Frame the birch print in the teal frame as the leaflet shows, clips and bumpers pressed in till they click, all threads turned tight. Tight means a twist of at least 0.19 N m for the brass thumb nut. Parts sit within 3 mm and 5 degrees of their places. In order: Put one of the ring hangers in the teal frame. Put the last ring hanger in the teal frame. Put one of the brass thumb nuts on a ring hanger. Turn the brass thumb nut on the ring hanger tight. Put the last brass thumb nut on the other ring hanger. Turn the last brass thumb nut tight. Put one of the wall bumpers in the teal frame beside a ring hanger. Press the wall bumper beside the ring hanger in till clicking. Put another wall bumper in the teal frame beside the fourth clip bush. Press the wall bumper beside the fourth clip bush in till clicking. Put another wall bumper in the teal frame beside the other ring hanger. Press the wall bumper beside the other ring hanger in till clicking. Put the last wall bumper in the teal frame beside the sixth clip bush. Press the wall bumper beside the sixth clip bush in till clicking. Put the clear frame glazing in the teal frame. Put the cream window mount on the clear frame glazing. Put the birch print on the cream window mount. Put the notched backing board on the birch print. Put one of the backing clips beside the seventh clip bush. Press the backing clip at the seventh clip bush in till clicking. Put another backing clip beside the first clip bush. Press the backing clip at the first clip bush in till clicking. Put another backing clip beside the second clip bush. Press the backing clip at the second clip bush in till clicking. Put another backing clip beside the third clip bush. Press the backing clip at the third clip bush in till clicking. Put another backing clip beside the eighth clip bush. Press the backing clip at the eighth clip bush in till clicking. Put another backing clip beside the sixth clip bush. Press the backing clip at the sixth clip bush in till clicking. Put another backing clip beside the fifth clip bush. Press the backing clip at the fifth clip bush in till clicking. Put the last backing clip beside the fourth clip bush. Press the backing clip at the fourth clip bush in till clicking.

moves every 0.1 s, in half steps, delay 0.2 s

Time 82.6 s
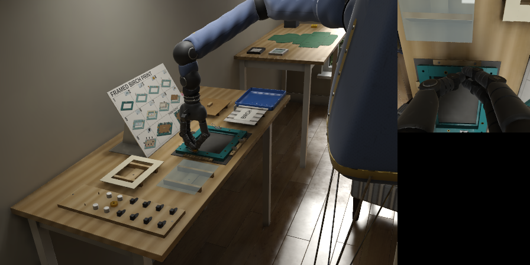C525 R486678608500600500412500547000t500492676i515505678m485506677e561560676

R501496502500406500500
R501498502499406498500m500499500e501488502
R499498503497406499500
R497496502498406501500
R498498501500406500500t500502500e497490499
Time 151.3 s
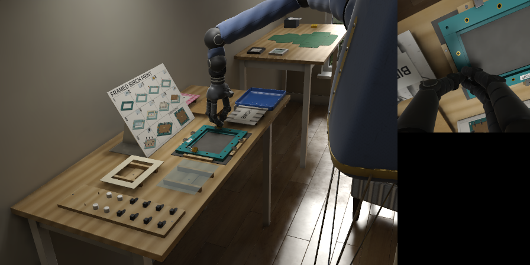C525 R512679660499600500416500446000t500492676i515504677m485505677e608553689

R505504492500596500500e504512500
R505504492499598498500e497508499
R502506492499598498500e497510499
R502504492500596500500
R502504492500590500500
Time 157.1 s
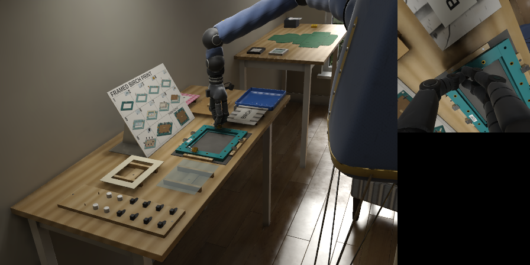C525 R511679661500600499534499406000t500492676i515504677m485506677e606551688

R506504498500596500500e503504501
R507504496500596500500
R507504496502598499500
R507504496502598499500
R506504494500598500500
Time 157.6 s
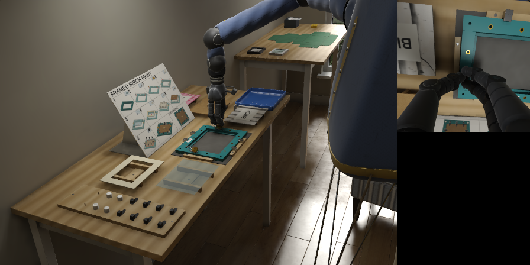C525 R512679660500600500448500415000t500492676i515504677m485505677e607552689

R506504494499596498500e500506500
R506504494499596498500e500502500
R505504492501598497500e497506499
R503504491502598499500e497510499
R503504491500596500500e500506500
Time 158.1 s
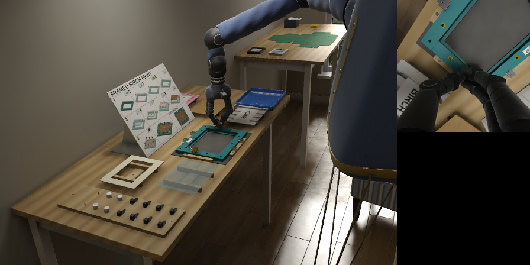C525 R512679660500600500401500488000t500492676i515504677m485505677e608553689

R503504491499596498500
R501504490499596498500
R499504491500590500500
R500504493500558500500
hold
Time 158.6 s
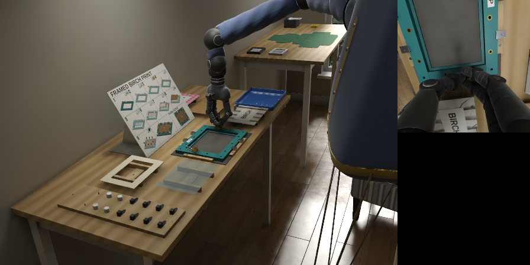C525 R512679659500600500428500569000t500492676i515504677m485505677e608555689

hold
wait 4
R501498494
R501494494500496500500
R503494498500464500500i500501500e503494501
R504494500498428501500t500501499
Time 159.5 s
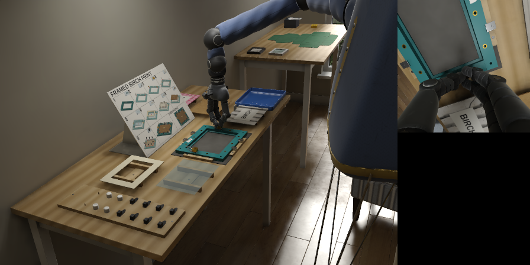C525 R512679658500600500440500580000t500492676i515505677m485506677e608555689

R503494501498412501500t500502500i500499500
R504498502500410500500i500499500e500498500
R501498502500408500500
R501498502500408500500t500501499i500500501m500499500
R501498502500408500500i500501500m500500501e498492501
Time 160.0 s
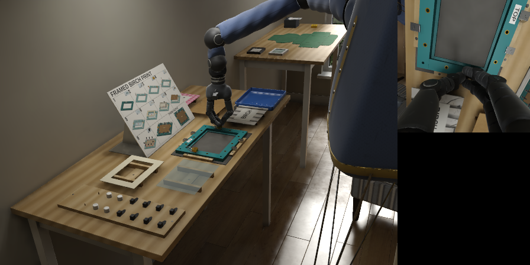C525 R513678659500600500402500522000t500493677i515506678m485506678e609554689

R501496502498406501500m500500501
R499496503500406500500t500501500i500500499m500500499
R498496501501406502500i500499500m500500499
R497498499501404502500m500499499e497496499
R500498500500404500500t500501499
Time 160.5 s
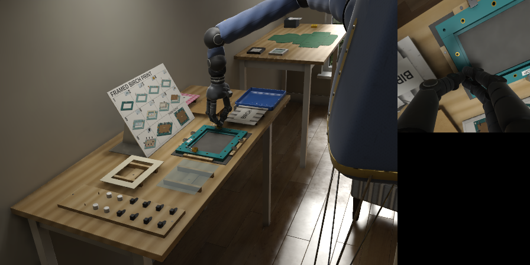C525 R512679660500600500421500438000t500492676i515506677m485506678e608553689

R497496499500404500500m500499500
R496498498500404500500e490496499
R498500497500420500500
R501506497500456500500
R503510498500502500500
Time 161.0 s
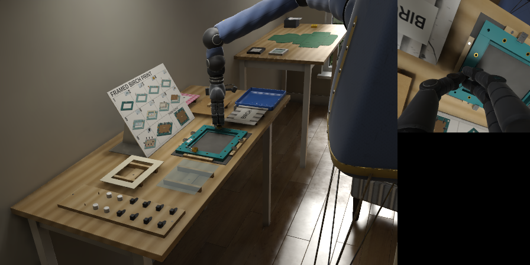C525 R511679661501600500499500400000t500492676i515506678m485506678e607552689

R504510500500552500500t500502499
R506510498500586500500
R506508498502596499500t500503499e503506501
R508508497502598499500e500504500
R508508497502600499500m500500501e503506501
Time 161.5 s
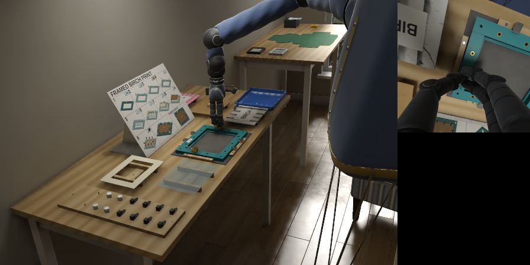C525 R511679660500600499468499405000t500492676i515504677m485505677e607553689

R507508496500600500500e507510500
R508508495500598500500e504512500
R508510495501596497500t500508497i500495499m500494499e500508500
R507510493501596497500t500512495i500492497m500491497e497512499
R507510493499596498500i500492497m500490497e497510499
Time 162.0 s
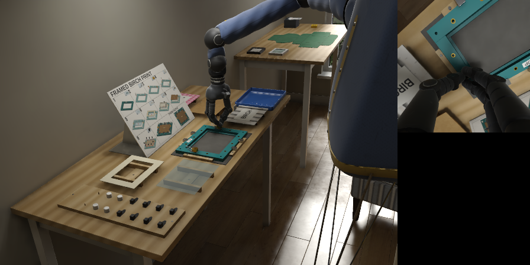C525 R512679660499600500406499466000t500492676i515504677m485506677e608553689

R506510491499594498500
R503510491499594498500
R503510491499598498500
R502510489499598498500t500513494e497510499
R502508492499570498500e497506499
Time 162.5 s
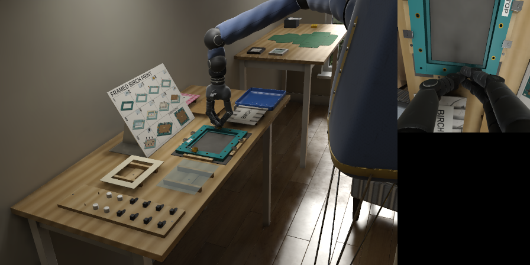C525 R512679659500600501414499550000t500492677i515502677m485504677e608555689

R503508493499532498500t500501499i500503501m500501501e497504499
Rt500511494i500494497m500493497e500504500
R503510493498502501500t500503498i500502500m500499500
Rt500506497i500499499m500497499
R504508495t500511495i500493498m500492498
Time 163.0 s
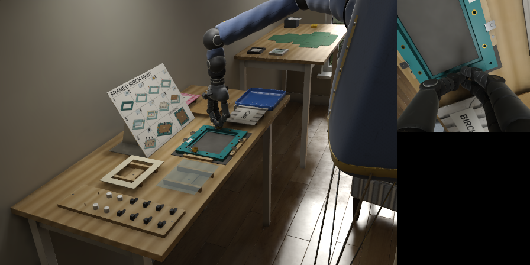C525 R512679659500600500440500580000t500493676i515502676m485504676e607555688

R504502495t500508497i500497499m500496499
R503492493t500496499i500507501m500506501
R502490496500474500500t500485500i500517501m500516501
R500492500500434500500t500483501i500518501m500517501
R499494503498412501500m500513501e496492500
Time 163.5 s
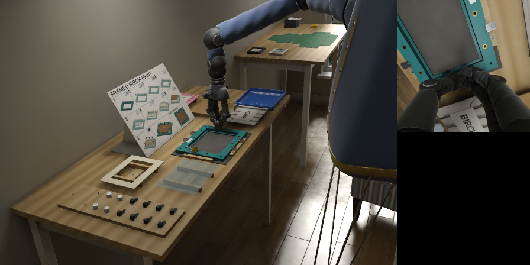C525 R512679658500600500438500579000t500492675i515506677m485507677e608555689

R501496502498408501500
R500494500501406502500
R502496499500406500500
R502498499500406500500e497498499
R500498500500406500500
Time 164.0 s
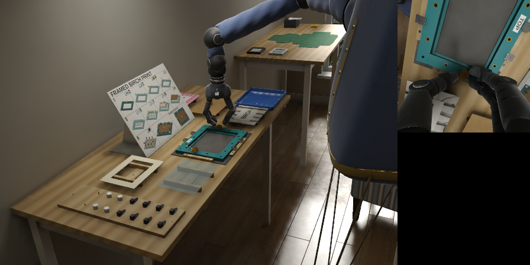C525 R512678659500600500400500507024t500476677i515522678m485522678e608554689

R500498500500406500500e500494500
R502498499500406500500
R499496498499406503500
R499496498499406503500e496494500
R500496500500406500500
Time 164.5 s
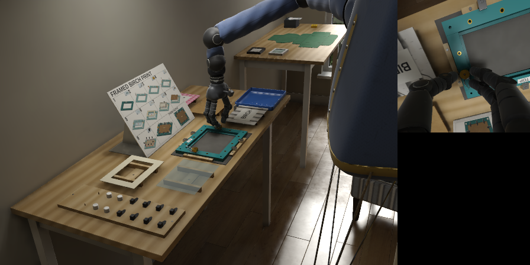C525 R512678660501600500432500427024t500476677i515522678m485522678e607553689

R499496498500406500500
R501496497500408500500
R501496497501408502500e500496500
R500498496501406502500
R500498496500406500500
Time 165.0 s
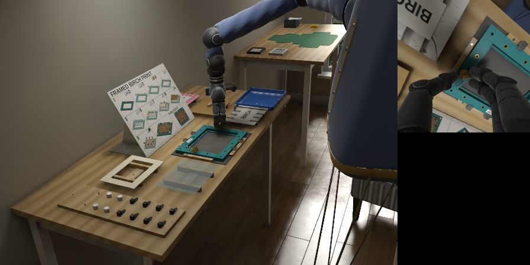C525 R511678660500600500514500401024t500476677i515522678m485522678e607552689

R501498497500406500500e493496500
R501496497498406501500
R500496496498406501500
R501496494500406500500e493494500
R501496494501406502500
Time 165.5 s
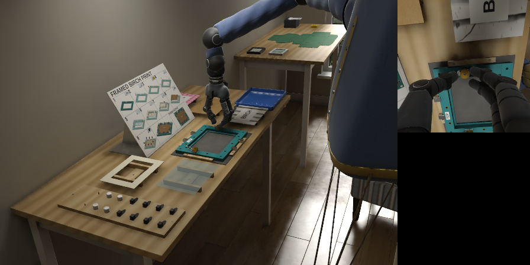C525 R511678660500600500586500449024t500476677i515522678m485522678e606550688

R500496496499406503500
R502498496500408500500
R502498496500408500500e494492499
R502498496500406500500
R502494496500406500500
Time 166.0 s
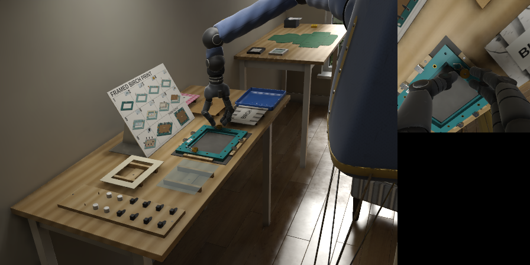C525 R511678659500600500594500534024t500476677i515522678m485522678e605549688

R504496495498410501500
R502496496498442501500
R502498499500478500500
R501498497e494494499
hold
